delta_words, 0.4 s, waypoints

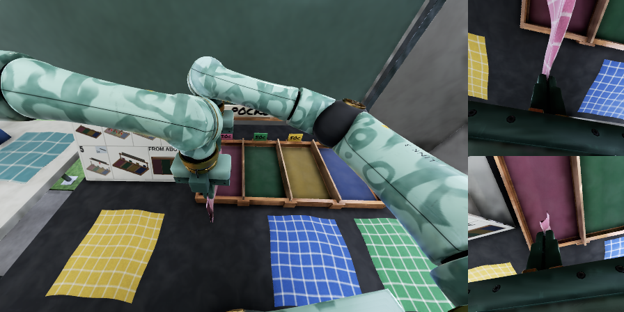R -55 349 365, 3 100 2, 100 -2 -5, 2. L -63 349 200, 0 100 0, 100 0 -7, 2. Base. Head -8 47. Camera 1318, 0 73 68, 100 0 0

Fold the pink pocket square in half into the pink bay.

R left 2 down 2 away 8 tipleft 1 close 2 L left 2 down 1 away 8 tipleft 1 close 2 B500500500 E500500
